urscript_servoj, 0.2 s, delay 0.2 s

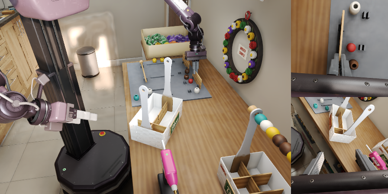R joints 64 83 -100 98 -25 35 3, 438 -296 239, 25 74 -63, 89 9 46, 74. L joints 67 47 -121 47 -30 26 -124, 525 448 63, 15 -19 -97, -78 -63 1, 3. Torso joints 888. Base. Camera 874 -604 656, -46 68 -57, 85 53 -5
servoj([1.1165, 1.4430, -1.7380, 1.7034, -0.4426, 0.6149, 0.0541]) # right
rq_move(83) # right
servoj([1.1645, 0.8166, -2.1041, 0.8168, -0.5296, 0.4462, -2.1727]) # left
rq_move(247) # left
set_torso([0.888])
set_base([0.000, 0.000, 0.0000])

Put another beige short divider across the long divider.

servoj([1.1859, 0.8352, -2.1055, 0.8486, -0.5430, 0.4349, -2.1747]) # left
rq_move(255) # left
set_base([0.000, 0.000, 0.0002])
